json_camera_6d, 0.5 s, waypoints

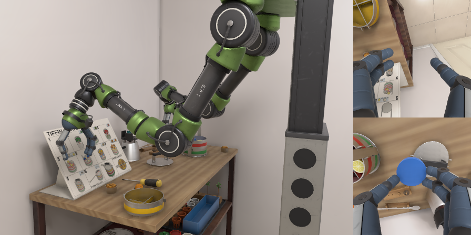R -31 59 1758, 2 99 11, -58 10 -81, 42, tips 0 -31 145, 12 32 146, -12 24 146. L -337 121 1044, 0 99 16, -69 12 -72, 65, tips 0 42 146, 12 -41 147, -12 -40 147. Base. Camera 1342, 2 -99 -15
{"right": {"position": [-0.031, 0.059, 1.758], "rotation": [0.811, 0.044, -0.583, -0.584, 0.102, -0.805], "gripper": 0.042, "thumb": [0.000, -0.031, 0.145], "index": [0.012, 0.032, 0.146], "middle": [-0.012, 0.024, 0.146]}, "left": {"position": [-0.337, 0.121, 1.044], "rotation": [0.726, 0.113, -0.678, -0.687, 0.116, -0.717], "gripper": 0.065, "thumb": [0.000, 0.042, 0.146], "index": [0.012, -0.041, 0.147], "middle": [-0.012, -0.040, 0.147]}, "base": [0.000, 0.000, 0.000]}

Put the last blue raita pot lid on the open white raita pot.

{"right": {"position": [0.104, 0.028, 1.865], "rotation": [0.448, 0.080, -0.890, -0.894, 0.038, -0.447], "gripper": 0.027, "thumb": [0.000, -0.022, 0.143], "index": [0.012, 0.023, 0.145], "middle": [-0.012, 0.017, 0.144]}, "left": {"position": [-0.336, 0.121, 1.045], "rotation": [0.726, 0.113, -0.678, -0.687, 0.117, -0.717], "gripper": 0.066, "thumb": [0.000, 0.042, 0.146], "index": [0.012, -0.041, 0.147], "middle": [-0.012, -0.041, 0.147]}, "base": [0.000, 0.000, 0.000]}
